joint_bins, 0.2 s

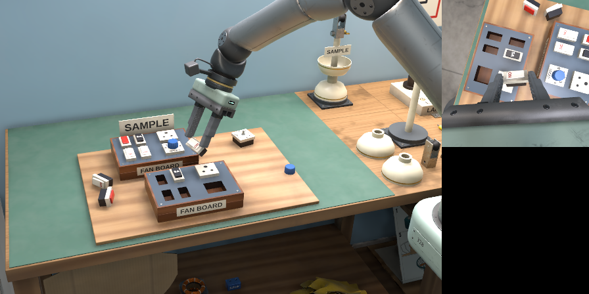R joints 28 38 -30 93 56 57 75, 503 -381 933, 43 16 -89, 35 -94 1, 45. Torso joints 485. Base. Camera 806 706 1578, -27 -82 -51, -95 30 2

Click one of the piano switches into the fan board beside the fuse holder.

138 110 151 165 187 105 96 80 128 128 128 128
